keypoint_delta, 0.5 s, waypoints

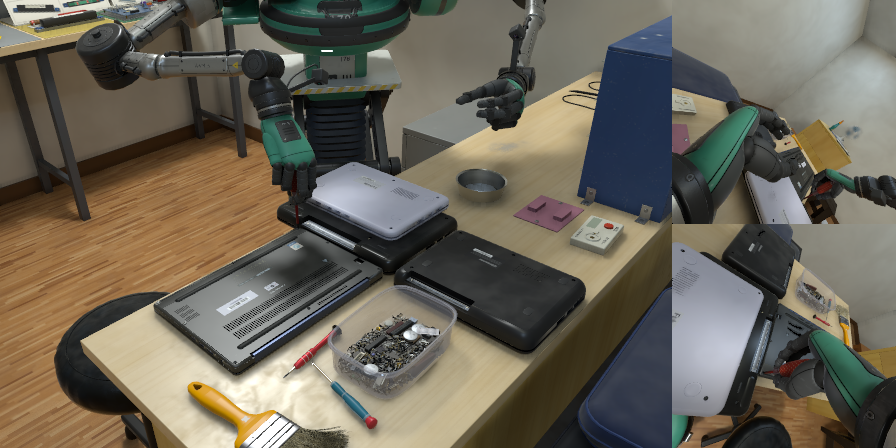R -82 493 932, -11 99 10, 52 15 -84, 9, tips 15 33 124, 24 59 125, 6 56 125, -10 43 56, -22 42 51. L 239 377 1042, -89 2 -46, -46 3 89, 42, tips 15 -18 124, 23 -75 126, 6 -75 125, -10 -40 66, -21 -39 60. Base. Camera 584, -1 51 86, 100 2 0

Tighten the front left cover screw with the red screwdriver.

R487502494540502509503499518t501516494i498492497m500494497r500500500l500500500 L500500500498501503502500495t500500500i500500500m500500500r500500500l500500500 B500500500
